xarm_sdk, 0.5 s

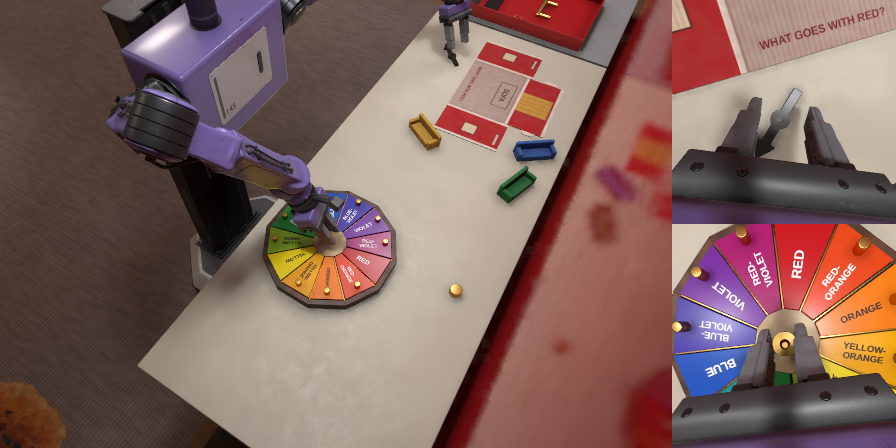R 440 -126 69, 43 12 -90, 28 -96 0, 25. L 403 725 66, 39 -18 -90, -42 -91 0, 48. Base. Camera 755 -627 1029, -28 47 -84, 85 52 0
right.set_servo_cartesian([439.7, -126.2, 69.3, 179.9, -26.5, 16.6])
right.set_gripper_position(224)
left.set_servo_cartesian([403.5, 724.8, 65.8, -179.8, -25.2, -25.0])
left.set_gripper_position(437)
base.move(0.0, 0.0, 0.0)

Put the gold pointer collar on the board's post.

right.set_servo_cartesian([440.0, -126.1, 53.5, 179.9, -26.5, 16.5])
right.set_gripper_position(134)
left.set_servo_cartesian([403.7, 725.0, 65.6, -179.8, -25.2, -25.0])
